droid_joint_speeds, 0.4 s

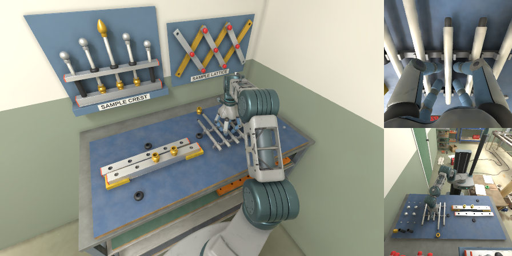R joints 68 -48 43 70 7 72 108, 547 -327 46, -10 0 -99, -70 -71 7, 40, tips 0 -29 158, 29 0 158, 0 29 158, -30 0 158. Torso joints 586. Base. Head -25 43. Camera 16 128 684, 66 -31 -68, -42 -91 0

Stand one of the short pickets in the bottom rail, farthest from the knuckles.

[0.00, 0.00, 0.00, 0.00, 0.00, 0.00, 0.00, 0.82, 0.000, 0.014, -0.001, -0.013, 0.000, -0.001, 0.000, -0.012, 0.000, 0.016, 0.000, 0.000, 0.000, 0.000, 0.000, 0.000, 0.00, 0.00]
